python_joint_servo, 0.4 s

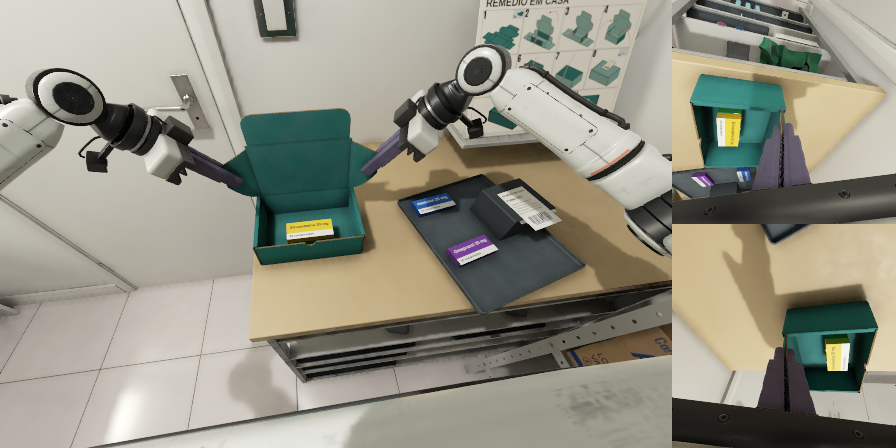R joints 65 43 -56 89 87 -74 -32, 572 -144 986, 24 51 -82, -93 35 -6, 2. L joints 67 45 -60 91 87 -72 -29, 572 145 987, 26 -50 -82, 92 38 6, 2. Torso joints 390. Base. Head -8 52. Camera 144 -10 1352, 61 -9 -79, -14 -99 0
right.servo_j([1.143, 0.756, -0.982, 1.562, 1.512, -1.297, -0.558])
right.gripper.move(0.002)
left.servo_j([1.176, 0.785, -1.040, 1.589, 1.524, -1.254, -0.507])
left.gripper.move(0.002)
torso.move(0.390)
base.move(0.000, 0.000, 0.000)
head.move(-0.140, 0.909)

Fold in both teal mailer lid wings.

right.servo_j([0.985, 0.740, -0.938, 1.994, 0.918, -1.366, 0.468])
right.gripper.move(0.000)
left.servo_j([1.013, 0.762, -0.979, 2.006, 0.917, -1.341, 0.500])
left.gripper.move(0.000)
head.move(-0.142, 0.908)
